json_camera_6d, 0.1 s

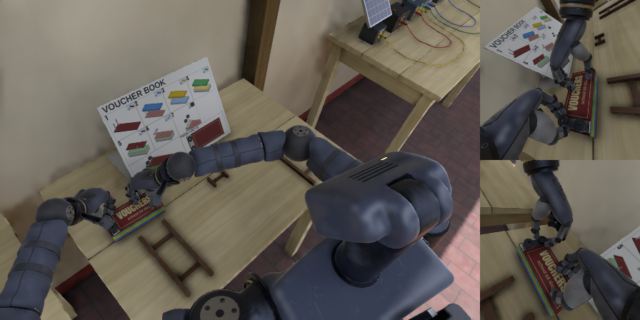R -279 124 992, -15 68 72, -94 -32 10, 34, tips 14 23 123, 21 71 125, 5 74 124, -12 75 122, -27 77 109. L -372 155 946, -7 60 80, -19 78 -60, 19, tips 15 -29 125, 24 -63 125, 7 -64 126, -10 -41 66, -22 -39 60. Base. Camera 928, 10 -63 -77
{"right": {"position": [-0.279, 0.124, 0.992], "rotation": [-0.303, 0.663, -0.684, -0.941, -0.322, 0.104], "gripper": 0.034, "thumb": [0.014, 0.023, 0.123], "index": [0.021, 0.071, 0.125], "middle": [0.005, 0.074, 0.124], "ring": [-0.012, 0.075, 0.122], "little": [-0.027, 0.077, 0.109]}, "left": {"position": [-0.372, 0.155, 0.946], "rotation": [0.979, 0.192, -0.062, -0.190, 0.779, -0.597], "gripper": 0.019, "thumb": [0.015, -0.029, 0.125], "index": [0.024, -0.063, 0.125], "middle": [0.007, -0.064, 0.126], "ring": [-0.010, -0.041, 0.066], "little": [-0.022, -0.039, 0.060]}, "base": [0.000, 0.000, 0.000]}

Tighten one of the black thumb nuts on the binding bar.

{"right": {"position": [-0.281, 0.138, 1.012], "rotation": [-0.309, 0.661, -0.684, -0.940, -0.322, 0.112], "gripper": 0.032, "thumb": [0.015, 0.024, 0.124], "index": [0.021, 0.072, 0.125], "middle": [0.004, 0.073, 0.125], "ring": [-0.012, 0.075, 0.122], "little": [-0.027, 0.077, 0.109]}, "left": {"position": [-0.376, 0.156, 0.950], "rotation": [0.980, 0.187, -0.064, -0.187, 0.780, -0.597], "gripper": 0.004, "thumb": [0.015, -0.029, 0.124], "index": [0.024, -0.059, 0.125], "middle": [0.006, -0.063, 0.126], "ring": [-0.010, -0.041, 0.066], "little": [-0.022, -0.039, 0.059]}, "base": [0.000, 0.000, 0.000]}
